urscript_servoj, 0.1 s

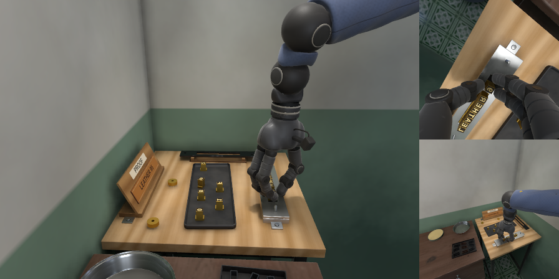R joints 118 39 -122 106 -68 16 93, 771 -234 43, 3 4 -100, 47 88 5, 14, tips 0 -20 177, 15 14 177, -15 20 178. Torso joints 569. Base. Camera 530 341 406, 56 -75 -36, -80 -60 -1
servoj([2.0613, 0.6743, -2.1324, 1.8451, -1.1847, 0.2830, 1.6164])
rq_move(232)
set_thumb([0.000, -0.020, 0.177])
set_index([0.015, 0.014, 0.177])
set_middle([-0.015, 0.020, 0.178])
set_torso([0.569])
set_base([0.000, 0.000, 0.0000])

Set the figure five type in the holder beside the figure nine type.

servoj([2.0633, 0.6746, -2.1316, 1.8449, -1.1866, 0.2848, 1.6157])
rq_move(229)
set_index([0.015, 0.018, 0.178])
set_middle([-0.015, 0.019, 0.178])
set_base([0.000, 0.000, -0.0002])
